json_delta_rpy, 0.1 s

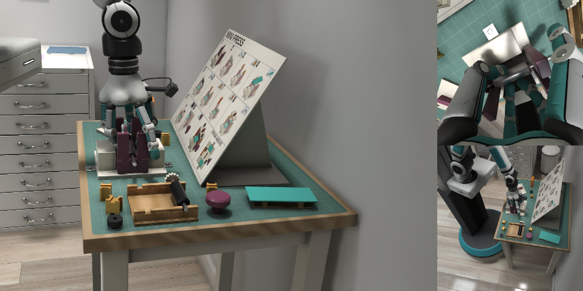R 399 62 56, 8 -2 -100, -89 -45 -6, 24, tips 0 -22 147, 89 -29 145, 12 18 147, -10 14 146, -90 -29 145. Base. Camera 593 -854 411, -1 94 -35, 100 3 7

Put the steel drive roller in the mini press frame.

{"arm": {"grip": 0.17, "thumb": {"thumb_x": 0.0, "thumb_y": -1.0, "thumb_z": -0.2}, "index": {"index_x": 0.9, "index_y": -0.5, "index_z": -0.5}, "ring": {"ring_x": -0.4, "ring_y": 1.0, "ring_z": 0.1}}}
